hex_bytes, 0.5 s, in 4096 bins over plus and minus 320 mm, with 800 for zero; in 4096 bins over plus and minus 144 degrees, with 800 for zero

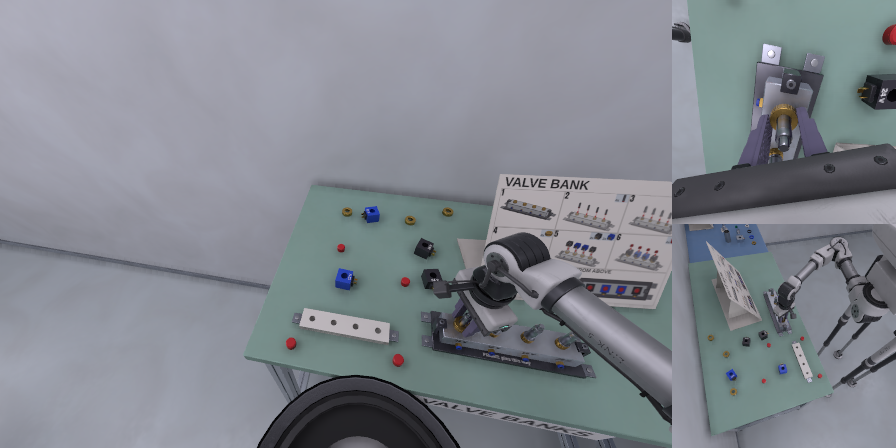R 267 551 244, 0 100 0, -23 0 97, 31. Base. Camera 614, 0 72 69, 100 0 0

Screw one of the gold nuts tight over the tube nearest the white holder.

7FE8018018007FE892D1E800800800
